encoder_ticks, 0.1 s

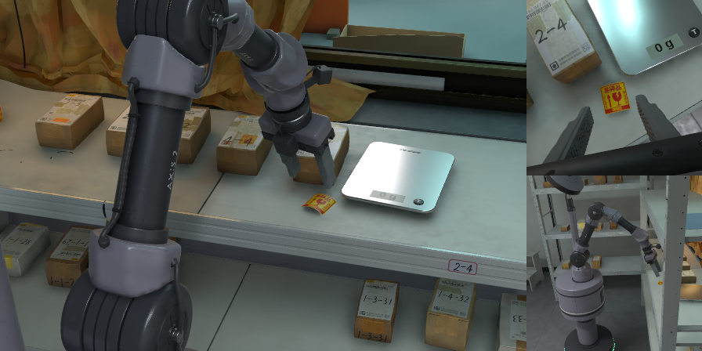R joints 8 20 107 -18 34 9, 554 -92 77, 39 -13 -91, -32 -95 0, 59. Torso joints 28. Camera -587 -349 765, 83 25 -51, 28 -96 -2
2137,2278,3268,1848,2431,2152,59,28

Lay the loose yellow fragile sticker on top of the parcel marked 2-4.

2139,2291,3264,1850,2422,2154,59,28
